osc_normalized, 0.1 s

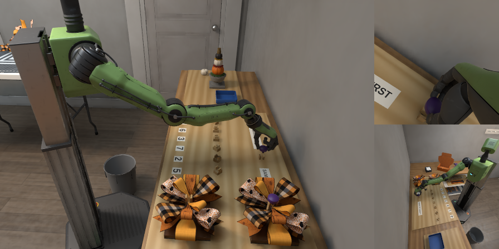R 719 -349 888, 0 -1 -100, 91 -41 0, 27, tips 14 24 124, 24 66 126, 6 67 125, -10 42 57. Base. Camera 83 -1087 1593, 29 79 -54, 94 -35 0

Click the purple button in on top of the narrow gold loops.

[-0.026, -0.057, 0.096, -0.012, -0.019, -0.032, 0.73, 0.000, 0.000, 0.000, 0.000, 0.000, 0.000, 0.000, 0.000, 0.000, 0.000, 0.000, 0.000, 0.000, 0.000, 0.000]
